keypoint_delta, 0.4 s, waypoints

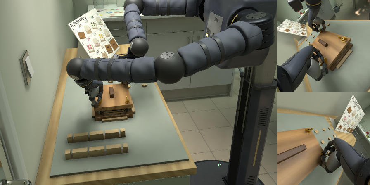R -84 560 1179, 1 100 2, -62 -1 78, 2, tips 17 34 106, 18 57 108, 7 45 63, -10 43 56, -22 41 51. L -177 560 1001, -1 100 2, -21 2 -98, 2, tips 18 -33 107, 19 -56 108, 7 -45 63, -10 -43 56, -22 -41 51. Base. Camera 635, -1 46 89, 100 3 0

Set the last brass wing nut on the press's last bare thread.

R493486504523498502497502482t500496500i499505500m500500501r500499501l501499501 L496486505524498478492502486t500504500i499495500m500501501r500500501l500501501 B500500500
